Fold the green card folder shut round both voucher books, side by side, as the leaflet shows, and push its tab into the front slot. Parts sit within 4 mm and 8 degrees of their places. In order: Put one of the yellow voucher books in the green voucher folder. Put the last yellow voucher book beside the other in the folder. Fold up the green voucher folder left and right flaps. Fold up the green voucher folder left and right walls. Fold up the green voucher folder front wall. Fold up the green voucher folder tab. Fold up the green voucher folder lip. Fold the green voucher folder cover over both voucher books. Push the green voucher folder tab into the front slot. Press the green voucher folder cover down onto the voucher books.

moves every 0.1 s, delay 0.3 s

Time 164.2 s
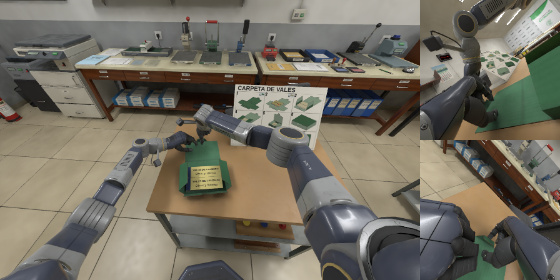C544 R490638393501600493489508599015t515526624i515570626m506543574r490540566l479539559e556576322 L480637380561574528433567469012t515472624i516434625m506456574r490460566l479461560e422608285

R501501492505500500500i500495499
R501501494503500501500
R501501496502500501500i500494499
R500501497i501494499
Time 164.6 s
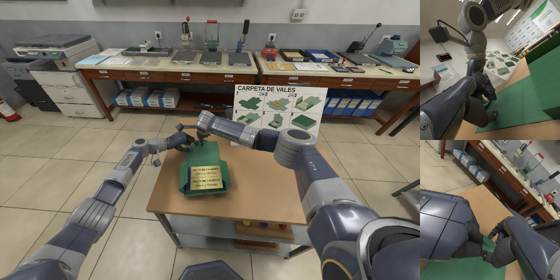C544 R490638389500600501490500599016t515526624i515570626m506543574r490540566l479539559e561577322 L480637380561574528433567469012t515472624i516434625m506456574r490460566l479461560e422608285

Lt496518501
hold
hold
hold
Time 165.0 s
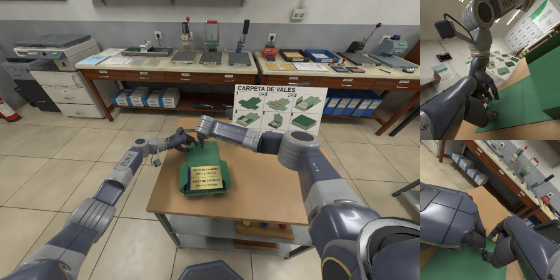C544 R490639388499600504490496599014t515526624i515568625m506543574r490540566l479539559e562578321 L480637380561574528433567469012t515472624i516434625m506456574r490460566l479461560e422608285

hold
R500499501 Lt497514502i499501500
R500498503499500499500 L500506498t500503501i500502500
R499496505498500499500 L500504498t501491498i502511497m500500498r500500498l500500498
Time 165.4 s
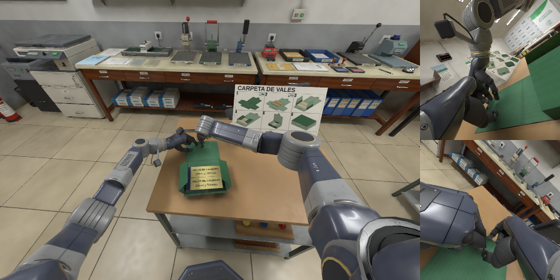C544 R490639388499600503490497599014t515526624i515567625m506543574r490540566l479539559e562578321 L480637380561574528433567469012t515473624i516434625m506456574r490460566l479461560e422608285

R499495508498500500500i500499499 L501501498500501500500t502481494i503520493m500500497r500500497l501500497
R500493510497500500500i500499500 L502494498500501500500t502481494i503519493m500500497r500500497
R500491511495499500500i499501500 L502485497500500501500t499508502i498490503m500500502r500500502l500500502
R502490512494496499500i499502501 L503477493499497504500m500500502r500500502l500500502
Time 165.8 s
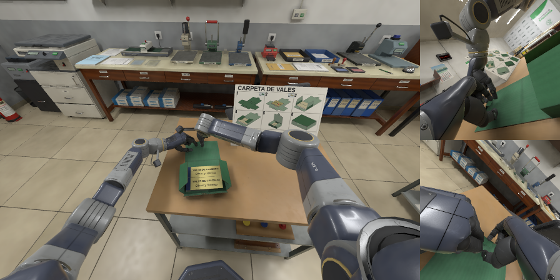C544 R490638390500600501490499599013t515526624i515565625m506543574r490540566l479539559e560577322 L480638379561575528432567469003t516467623i517442624m506456573r490460565l478461559e422608285

R505492512493493499500 L504471489497495506500t499510503m500500502r500500502
R507494510494491499500i500502500 L506467483496492508500m500500501
R508496508495490499500i500501500 L508468479495489509500e471492487
R509498504497491499500 L509474475495487507500
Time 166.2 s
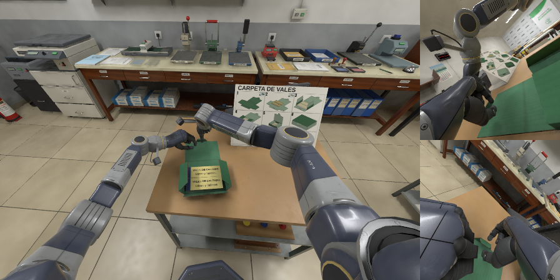C545 R491634396502600491484509598014t515526624i515567625m506543574r490540566l479539559e555574322 L481629377556578528430562465008t515470624i515437625m506456574r490460566l479461559e417608281

R508499501498492500500 L509481473495486506500
R508500500499492500500e502498501 L509485471495485506500
R507500500500492500500 L509488471495485505500
R507500499500493500500 L509491470495485504500
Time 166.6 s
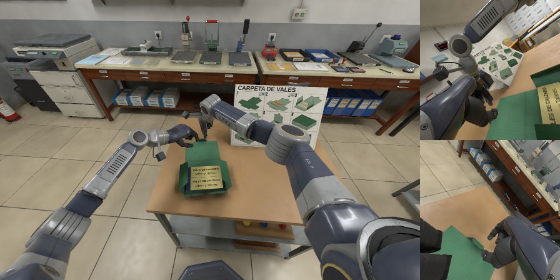C545 R494633398504599486472515595014t515526624i515568625m506543574r490540566l479539559e554574323 L483619368542586530431552450010t515471624i515436625m506456574r490460566l479461559e404605275

R506502498499494500500 L509494469495484504500
R505503498500494500500 L509497467495483504500
R505504498500495500500 L510501464495483504500
R505504498500495500500 L510504462495483503500
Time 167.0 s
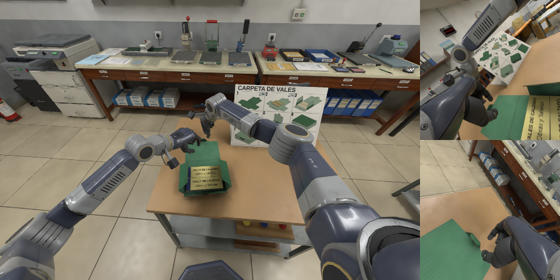C545 R497634398506599485460516590014t515526624i515568625m506543574r490540566l479539559e556574323 L487615354526591532443541429010t515471624i515436625m506456574r490460566l479461559e402605272

R504504499500496500500 L508507462495483503500e520517497
R503504499500497500500 L505511465495483503500e519515497
R501504498500497500500 L502516469496484502500e519516493
R500505498 L499521474497484502500e517517487
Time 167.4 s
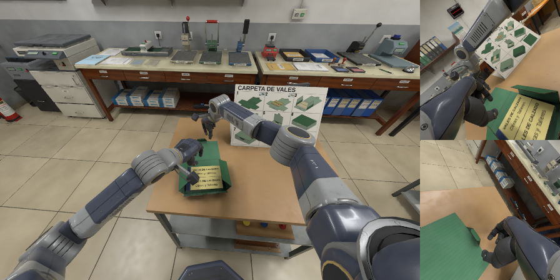C544 R499636398508599486453516587014t515526624i515568625m506543574r490540566l479539559e557576322 L490616337514594531462534414010t515471624i515436625m506456574r490460566l479461559e410614269

R500505498 L496523478497485502500e514515484
R500503498 L496519484497489501500e510511487
R500502498 L496513490498493501500
L498507495499496501500
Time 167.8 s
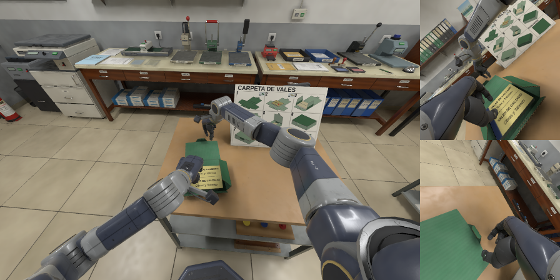C544 R499638398508599486451516586014t515526624i515568625m506543574r490540566l479539559e557577322 L490624326505596529483529406010t515471624i515436625m506456574r490460566l479461559e417621263

hold
hold
hold
hold
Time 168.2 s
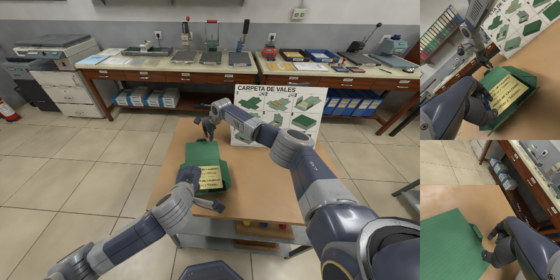C544 R499639398508599486451516586014t515526624i515568625m506543574r490540566l479539559e557577322 L489628323503596528490528404010t515471624i515436625m506456574r490460566l479461559e419623261

hold
R500498498
hold
R500499499
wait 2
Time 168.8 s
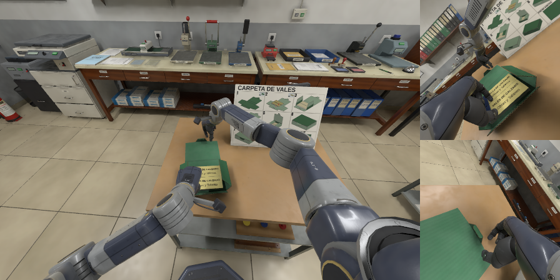C544 R499638398508599486451516586014t515526624i515568625m506543574r490540566l479539559e557577322 L489628323503596527490528404010t515471624i515436625m506456574r490460566l479461559e419623261

Li500498500
Lt515495500i499488501m500501504r500500501
Lt538478492i499464498m498491530r500500517l501502505
Lt548459477i503439485m496449550r496473549l497493529
Lt534447462i511439474m497405530r493421546l487458544
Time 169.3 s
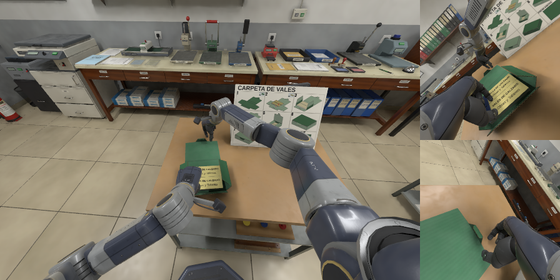C544 R499639398508599486451516586014t515526624i515568625m506543574r490540566l479539559e557577322 L489628323503596527490528404010t519470625i515433625m506457576r490460566l479461559e419623261

Lt503445456i510465480m500408498r493403513l479422522
Lt491465471i508486489r497427482l484430498
Lt491486489i503493493r500478488l493468489
Lt496499502i502499499m501502501r500497498l497492493
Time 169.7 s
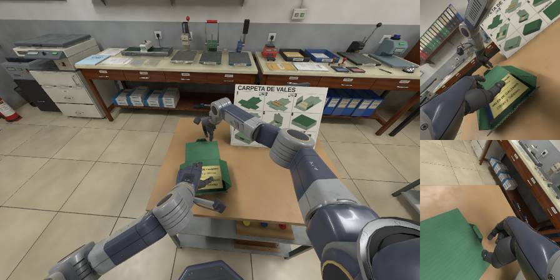C544 R499639398508599486451516586014t515526624i515568625m506543574r490540566l479539559e557577322 L489628323503596527490528404028t567405579i524363603m503360614r483374613l461402603e419623261

Lt496508511i503507507m501548519r501523514l500505503
Lt488515516i502522517m501595498r505575508l508541511
Lt479519515i502526518m501593456r507596469l518574489
Lt478515508m500553442r505568444l518565459
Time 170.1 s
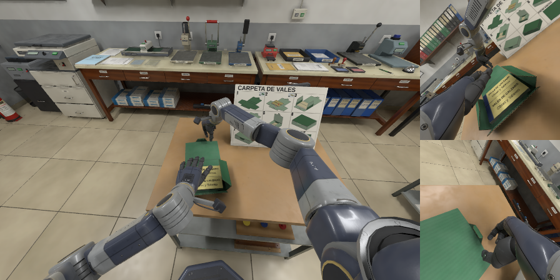C544 R499639398508599486451516586014t515526624i515568625m506543574r490540566l479539559e557577322 L489628323503596528490528404013t557403583i528365605m505385625r484378615l459390595e419623261

L500499499t487508503i500511505r502523452l515530456
Lt495502500l505504476
Lt499502500m500500494r500500495l499500491
L500500499m500499495r500500498
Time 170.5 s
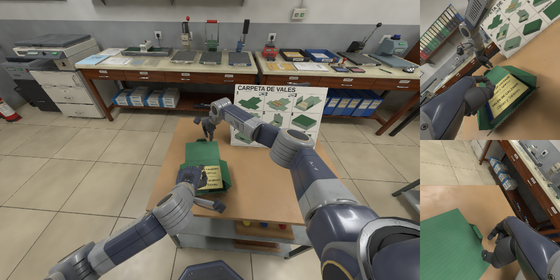C544 R499639398508599486451516586014t515526624i515568625m506543574r490540566l479539559e557577322 L489628323503596527490528404000t534420594i529388620m505461570r490464567l478463564e419623261

L502502499500500503500r500498496l500499497
R499500498 L504505500500500506500
R497501498 L506509501501499510500
R496502497 L508513501501499513500
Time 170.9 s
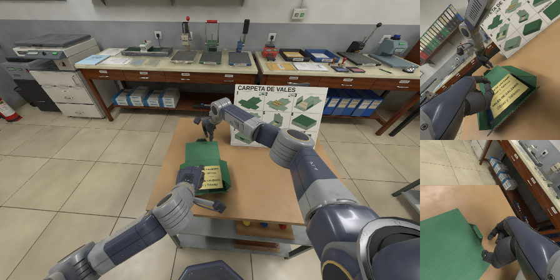C544 R499639398508599486451516586014t515526624i515568625m506543574r490540566l479539559e557577322 L489628323501596527490527404000t533421594i529390621m505460564r490463561l477463555e420623262

R496502497 L508514500501500513500
R496501498 L506514500501500510500
R494500498 L504515499501499506500
R494500498 L501514499
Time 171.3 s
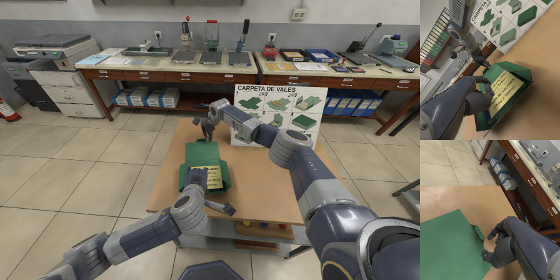C545 R498640397508599486451516586014t515526624i515568625m506543574r490540566l479539559e556578322 L491633324484595528486526405000t533422594i529390621m505460564r490462559l478462554e425622268

R495500498 L500512499500500501500e497500497
R496500498 L500511499e496500498
L500509499
L500506499
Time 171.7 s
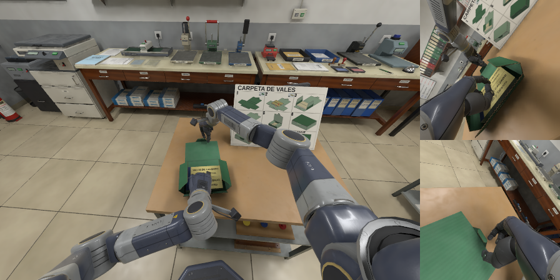C544 R495640397508599486451516586014t515526624i515567625m506543574r490540566l479539559e554578322 L492640324478593529485526405000t533422594i529390621m505460564r490462559l478462554e426622268

L500503499i500501501
L500503499
hold
Ri500501500
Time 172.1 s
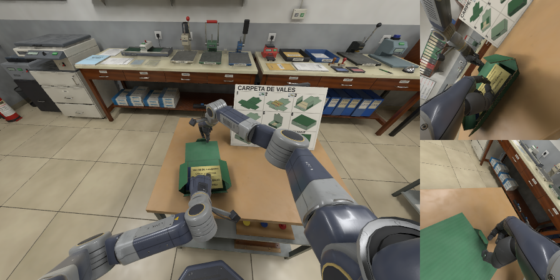C544 R495640397508599486451516586014t515526624i515567625m506543574r490540566l479539559e554578322 L492642324478593529485526405000t533422594i528389621m505460564r490462559l478462554e425623267

hold
Li501503501
Rt500503500i500497500
Rt500504500i500496500
Rt500504500 Li501503501
Rt500504500i500496500 Li501504502
R500499499t500503500i500496500
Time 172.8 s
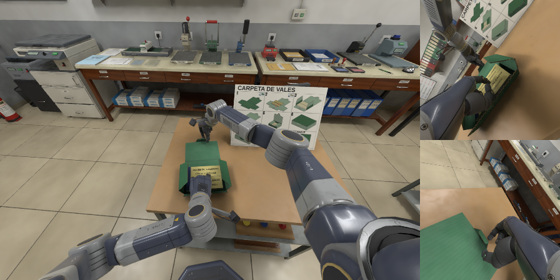C544 R495640397508599486451516586012t515528624i515566625m506543574r490540566l479539559e554578322 L492642325479593530485527405000t533422594i528389621m505460564r490462559l478462554e425623267

Rt500503500i501496500
Rt500503500i501496500 Li502504501
Rt500504500i501496500 Li502503501
Rt500504500i500496500 Li502504501
